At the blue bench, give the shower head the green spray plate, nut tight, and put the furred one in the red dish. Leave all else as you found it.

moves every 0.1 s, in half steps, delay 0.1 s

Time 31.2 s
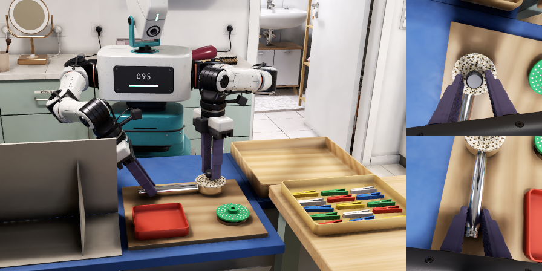C521 R468651542552585511520500402025e397610599 L507642551500600500553500415038e547590613

L501500498500566500500
L500500500500588500500
L500500500500600500500
L500502500500606500500
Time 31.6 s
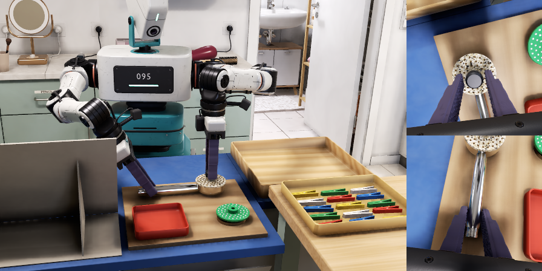C521 R468651542552585511520500402025e397610599 L507642551500600500503500400038e547590613

L500502500500606500500
L500500500500606500500
L500500500500606500500
L500502500500604500500
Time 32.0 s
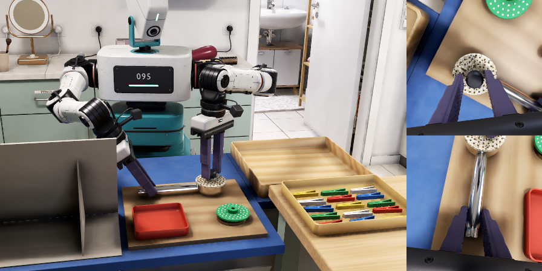C521 R468651542552585511520500402025e397610599 L508642551500600500430500429038e547591613

L500502500500604500500
L500500500500606500500
L498500499500606500500
L499500497500606500500
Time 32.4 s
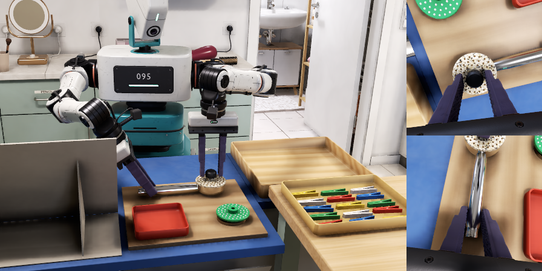C521 R468651542552585511520500402025e397610599 L507642551500600500400500501038e547592612

L501500498500606500500
L500500500500604500500
L500500500500604500500
L500500500500606500500
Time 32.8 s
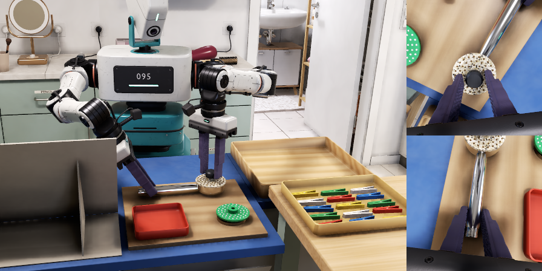C521 R468651542552585511520500402025e397610599 L507642551500600500431500572038e546592612

L500500500500606500500
L501500498500606500500
L501500498500604500500
L500502500502604501500
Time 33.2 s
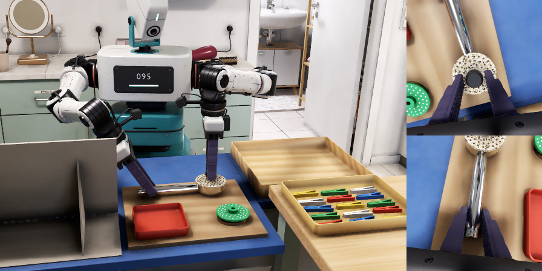C521 R468651542552585511520500402025e397610599 L507642550500600500504500600038e546593612

L500502500502606501500
L500500500500606500500
L500500500500606500500
L500502500500606500500
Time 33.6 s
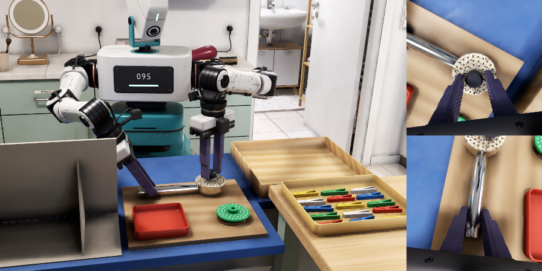C521 R468651542552585511520500402025e397610599 L507642550500600500575500566038e546593612

L500502500500604500500
L500500500500604500500e503492504
L500500500500600500462
L500500500500574500500
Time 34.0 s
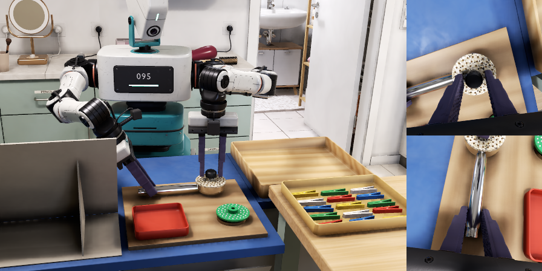C521 R468651542552585511520500402025e397610599 L507642551500600500600500493038e546593612

L501500498500542500500
L501500498500518500500
hold
hold
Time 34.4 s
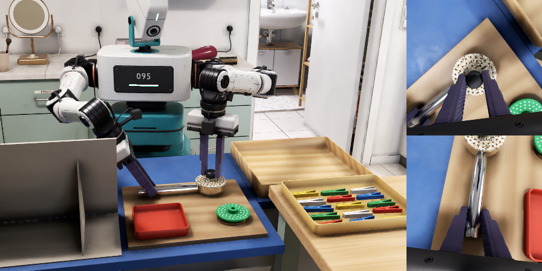C521 R468651542552585511520500402025e396610599 L507642550500600500594500465028e546592612

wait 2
L500500500500466500500
L500500500500430500500
L500500500500410500500
L500500500500400500500
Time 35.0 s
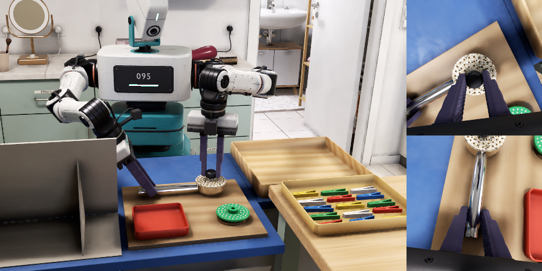C521 R468651542552585511520500402025e396610599 L507642550500600500600500490028e546592612

L500500500500394500500
L501500498501394498500
L501500498501394498500
L502500501501394498500
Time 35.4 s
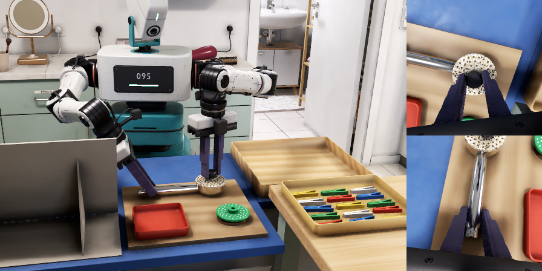C521 R468651542552585511520500402025e397610599 L507642550500600500578500563028e546592612

L502500501501396498500
L502500501501396498500
L502500501501394498500
L502500501500394500500
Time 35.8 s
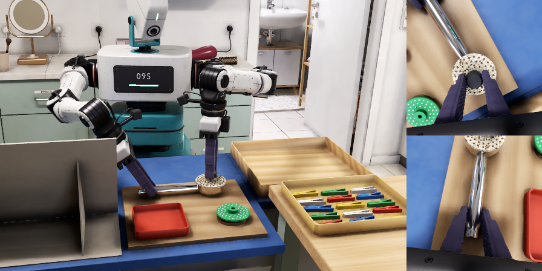C521 R468651542552585511520500402025e397610599 L507642550500600500509500600028e547592612

L502500501500394500500
L500500500503394499500
L500500500502394501500
L500500500500394500500
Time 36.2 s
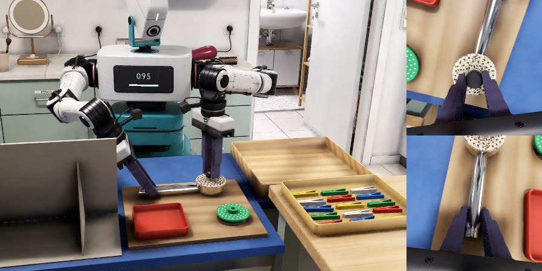C521 R468651542552585511521500402025e397610599 L507642550500600500434500576028e546592612

L500500500500394500500
L500500500500394500500e501490503
L500500500500394500500
L500500500500396500500
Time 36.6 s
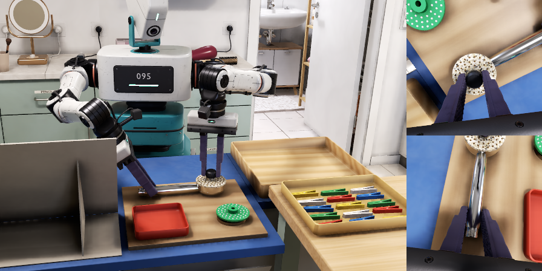C521 R468651542552585511521500402025e397610599 L507642550500600500400500505028e547591612

L500500500500396500500
L500500500500394500500
L500500500500394500500
L500500500500394500500
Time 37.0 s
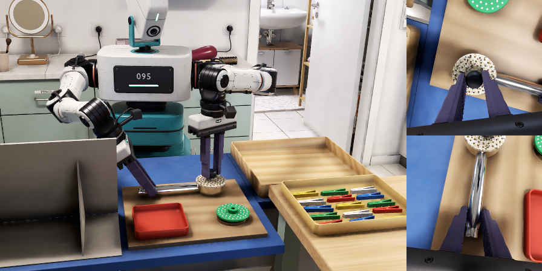C521 R468651542552585511521500402025e397610599 L508642551500600500427500432028e547591613

L498500499500394500500
L498500499500394500500
L498500499500396500500
L500500500500400500510
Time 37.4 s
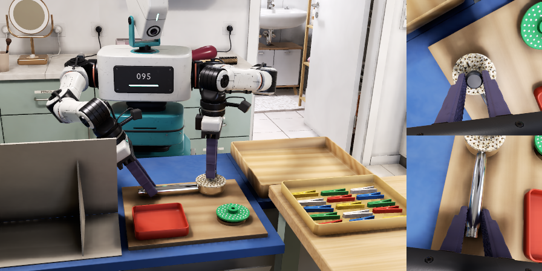C521 R468651542552585511521500402025e397610599 L508642551500600500498500400028e547590613

L500500500500426500500
L500500500500458500500
L501500498500482500500
L501500498500502500500
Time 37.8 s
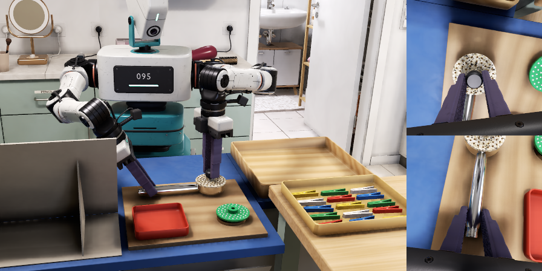C521 R468651542552585511521500402025e397610599 L507642551500600500551500414034e547590613

L500500500500534500500
L500500500500566500500
L500500500500588500500
L500500500500600500500
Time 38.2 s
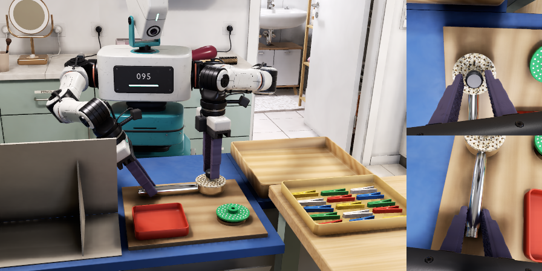C521 R468651542552585511521500402025e397610599 L508642551500600500530500405038e547590613

L498500499500606500500
L500502500500606500500
L500502500500606500500
L500500500500606500500
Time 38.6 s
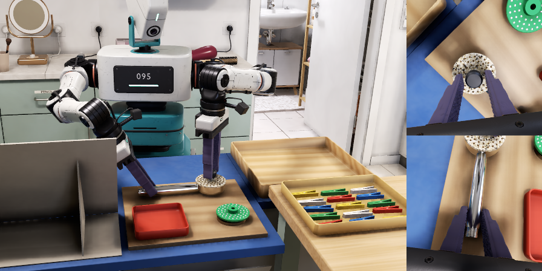C521 R468651542552585511521500402025e397610599 L507642550500600500454500411038e547591612

L500500500500604500500
L500502500500604500500
L501500498500606500500
L501500498500606500500
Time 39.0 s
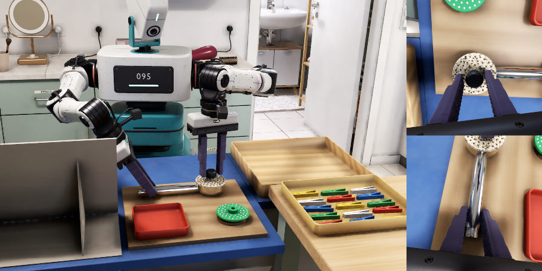C521 R468651542552585511521500402025e397610599 L507642551500600500404500471038e547592612

L500500500500606500500
L500500500500606500500
L500500500500604500500
L500502500500604500500
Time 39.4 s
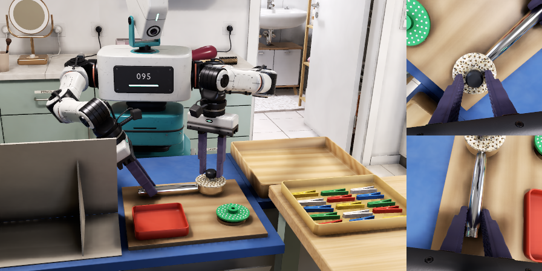C521 R468651542552585511521500402025e397610599 L508642551500600500413500549038e546592612

L500500500500606500500
L501500498500606500500
L501500498500604500500
L500500500502604501500
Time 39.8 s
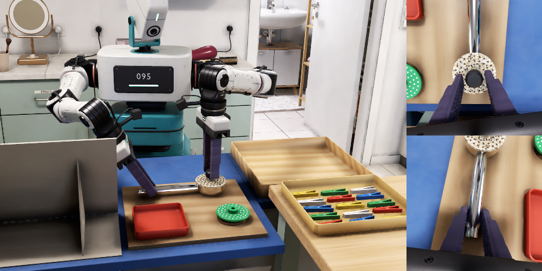C521 R468651542552585511521500402025e397610599 L508642550500600500475500597038e546592612

L500500500502606501500
L498502499500606500500
L500502500500606500500
L500500500500606500500
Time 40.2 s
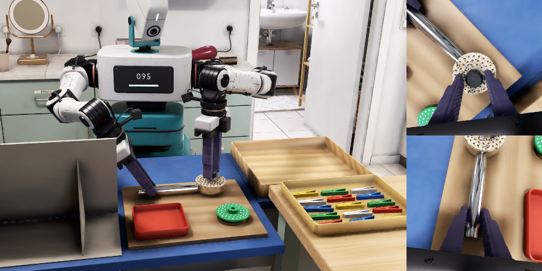C521 R468651542552585511521500402025e397610599 L507642550500600500552500586038e546593612

L500500500500604500500
L500502500500604500500
L500502500500606500500e500494500
L501500498500600500462
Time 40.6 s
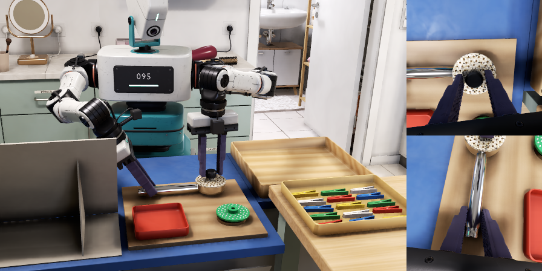C521 R468651542552585511521500402025e397610599 L507642551500600500597500523038e546593612

L501498498500572500500
L500500500500542500500
L500500500500518500500
L500500500
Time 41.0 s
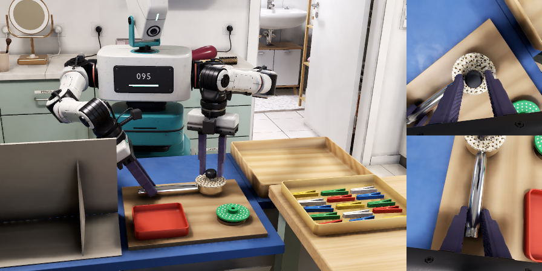C521 R468651542552585511521500402025e397610599 L508642550500600500595500467032e546592612

L500500500500500500500
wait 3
L500500500500466500500
L500500500500430500500
L500500500500410500500
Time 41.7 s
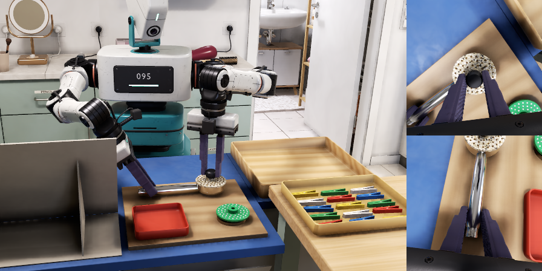C521 R468651542552585511521500402025e397610599 L507642550500600500597500475028e546593612

L500500500500400500500
L500500500500396500500
L500500500500394500500
L501500498500394500500
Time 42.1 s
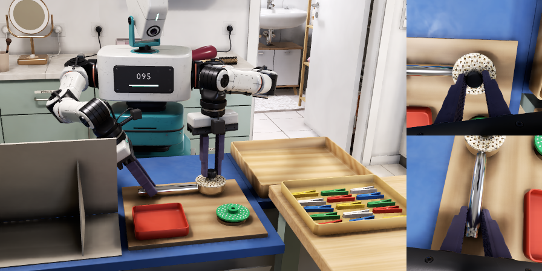C521 R468651542552585511521500402025e397610599 L507642551500600500589500546028e547592612

L501500498500394500500
L500500500500394500500
L500500500500396500500
L500500500500396500500
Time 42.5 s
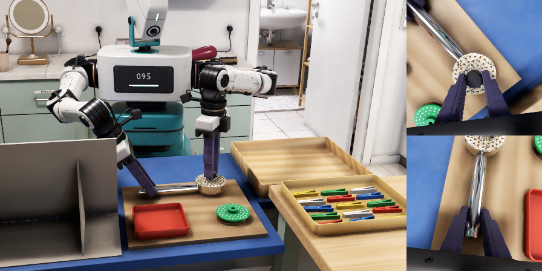C521 R468651542552585511520500402025e397610599 L507642550500600500528500596028e547592612

L500500500500394500500
L500500500502394501500
L500500500502394501500e501494503
L500500500500394500500
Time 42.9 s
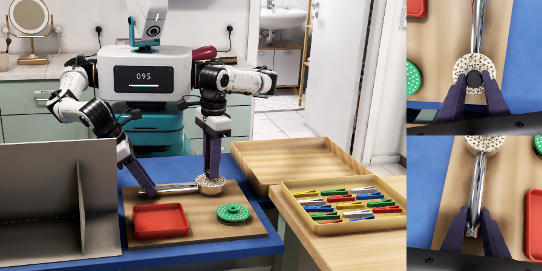C521 R468651542552585511520500402025e397610599 L507642550500600500451500587028e547592612

L500500500500394500500
L500500500502394501500
L500500500502394501500
L500500500500396500500
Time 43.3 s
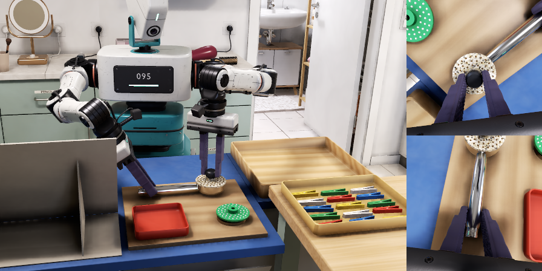C521 R468651542552585511521500402025e397610599 L507642550500600500403500525028e546591612

L500500500500396500500
L500500500500394500500
L500500500500394500500
L500500500500394500500
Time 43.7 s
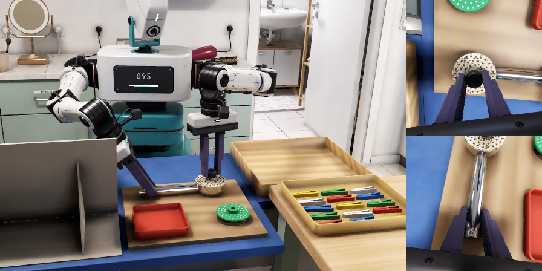C521 R468651542552585511521500402025e397610599 L507641550500600500415500448028e546591612

L500500500500394500500
L500500500500394500500
L500500500500394500500e501490503
L500500500500394500500
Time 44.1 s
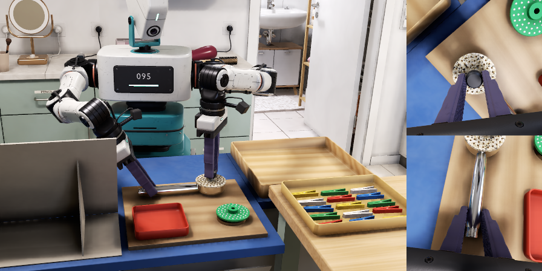C521 R468651542552585511521500402025e396610599 L507641550500600500478500402028e546591612

L500500500500400500510
L501500498500428500500
L501500498500460500500
L500500500500482500500
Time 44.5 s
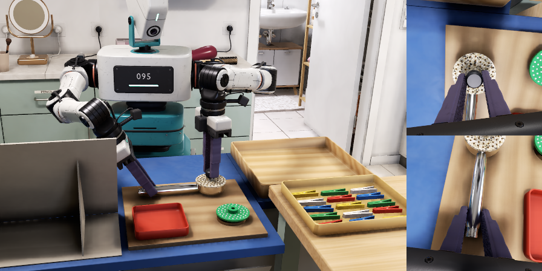C521 R468651542552585511521500402025e397610599 L507641550500600500546500411028e547590613

L500500500500500500500
L500500500500534500500
L500500500500566500500
L500502500500588500500
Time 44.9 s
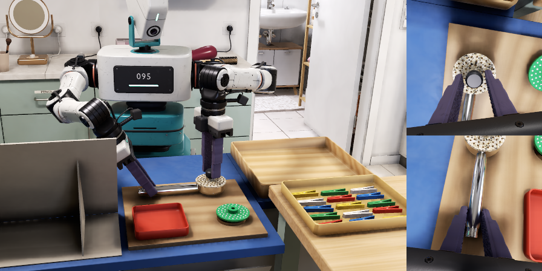C521 R468651542552585511520500402025e397610599 L507641550500600500543500410038e547590613

L500502500500600500500
L500500500500606500500
L501500498500606500500
L501500498500604500500
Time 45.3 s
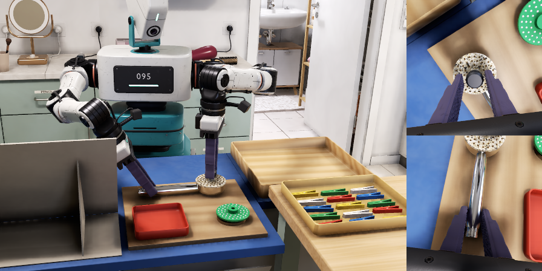C521 R468651542552585511520500402025e397610599 L507641551500600500472500404038e547590613

L500500500500606500500
L500500500500606500500
L500500500500606500500
L498500499500606500500
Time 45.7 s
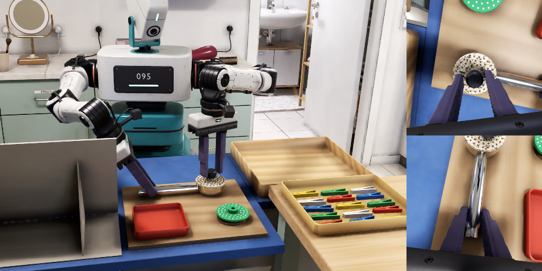C521 R468651542552585511520500402025e397610599 L508641551500600500412500453038e546591612

L498502499500604500500
L500502500500604500500
L500500500500606500500
L501500498500606500500
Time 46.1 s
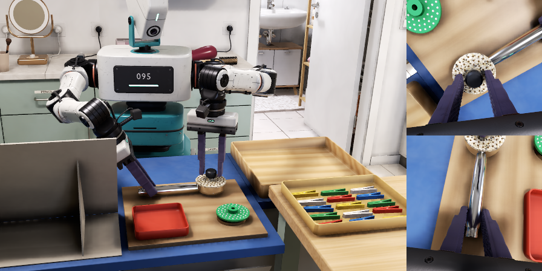C521 R468651542552585511520500402025e397610599 L507641551500600500405500530038e546592612

L501500498500606500500
L500500500500604500500
L500500500500604500500
L500500500502606501500
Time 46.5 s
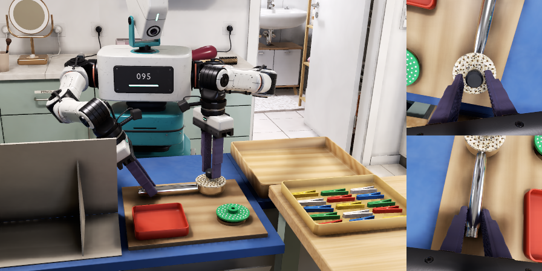C521 R468651542552585511520500402025e397610599 L507641550500600500456500590038e546592612

L500500500502606501500
L500500500500606500500
L500500500500606500500
L500502500500604500500
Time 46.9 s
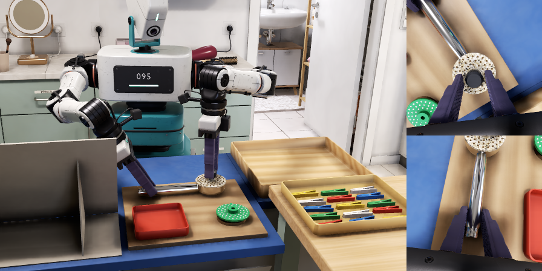C521 R468651542552585511520500402025e397610599 L507641550500600500534500594038e546592612

L500502500500604500500
L500500500500606500500
L500500500500606500500
L501502498500606500500
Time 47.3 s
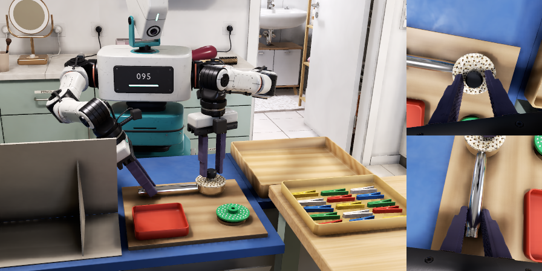C521 R468651542552585511520500402025e397610599 L507641551500600500591500541038e546593612

L501502498500600500461
L500500500500572500500
L500500500500540500500
L500500500500518500500
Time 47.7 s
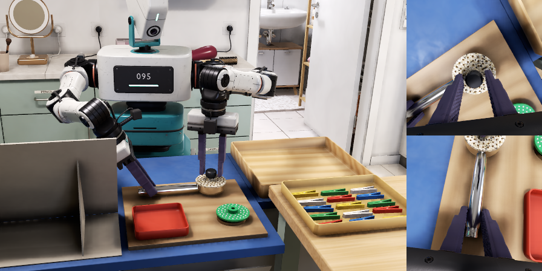C521 R468651542552585511520500402025e397610599 L507641550500600500596500473038e546593612

hold
hold
hold
hold
L500500500500468500500
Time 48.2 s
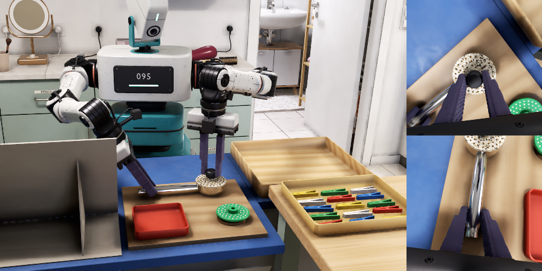C521 R468651542552585511520500402025e396610599 L507641551500600500594500465029e546593612

L500500500501432498500
L501500498501410498500e497490501
L501500498500398500500
L500500500500392500500
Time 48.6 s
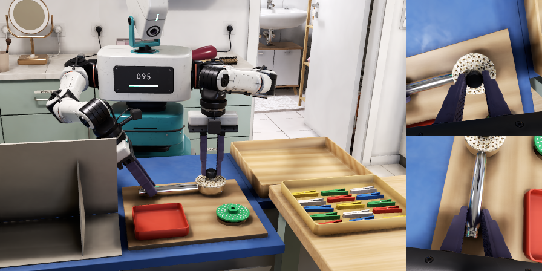C521 R468651542552585511520500402025e396610599 L507641550500600500598500518029e546592612

L500500500501392498500
L500500500501392498500
L500500500500390500500
L502500501500390500500
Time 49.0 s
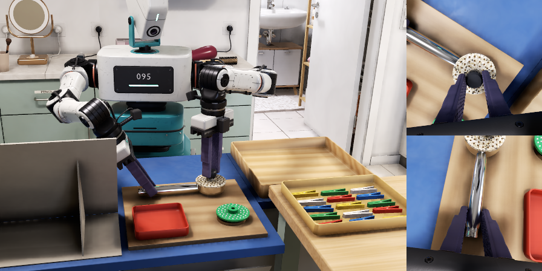C521 R468651542552585511520500402025e397610599 L507641550500600500554500584029e546592612

L502498501501390498500
L500498500501390498500
L501498498500390500500
L500500500500390500500
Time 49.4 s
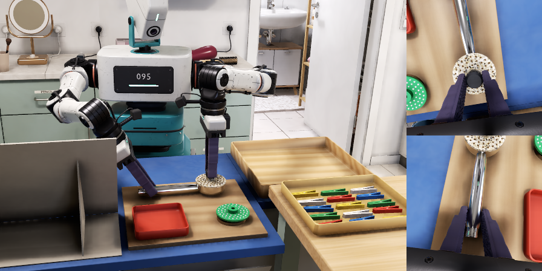C521 R468651542552585511521500402025e397610599 L507641550500600500474500597029e546592612

L502500501500390500500
L500498500500392500500
L500498500502392501500
L500498500502390501500
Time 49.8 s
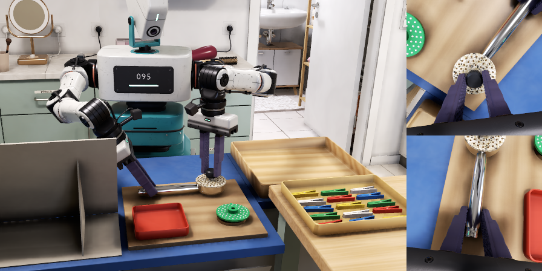C521 R468651542552585511521500402025e397610599 L507641550500600500411500546029e546592612

L500500500500390500500
L500500500500392500500
L500500500500392500500e500492500
L500500500500390500500
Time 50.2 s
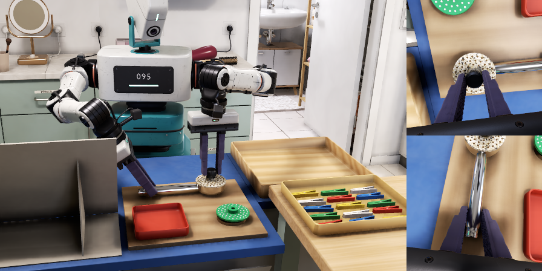C521 R468651542552585511521500402025e397610599 L507641550500600500406500465029e546591612

L500500500500392500500
L500500500500404500500
L500500500501422498500
L500498500501456498500
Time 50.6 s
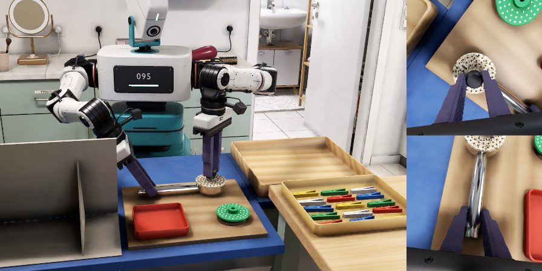C521 R468651542552585511521500402025e397610599 L507641550500600500456500410029e547590613

L500494500500486500500
hold
hold
hold
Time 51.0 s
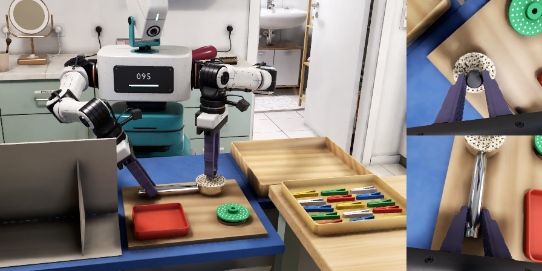C521 R468651542552585511521500402025e397610599 L508640551500600500468500405029e546590613

L505490494500504500500
L514480489500510500500
L529484479500520500500
L542498470500530500500
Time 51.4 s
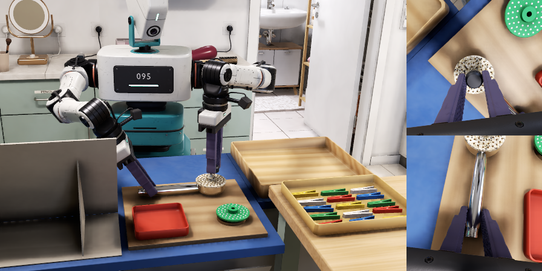C521 R468651542552585511521500402025e397610599 L510637549500600500462500407029e546589612

L550504465500534500500
L551506463500536500500
L546512467498538499500
L538522475498538499500
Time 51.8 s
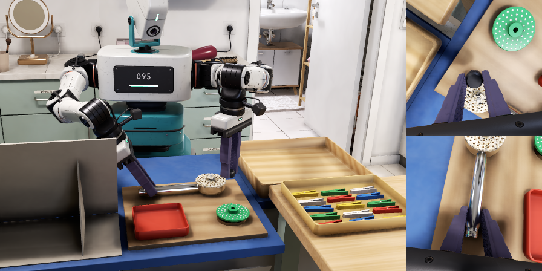C521 R468651542552585511520500402025e397610599 L520638541499600501439500420029e543588611

L523538482498536499500
L509550491498536499500
L504552497500532500500
L502544501500524500500
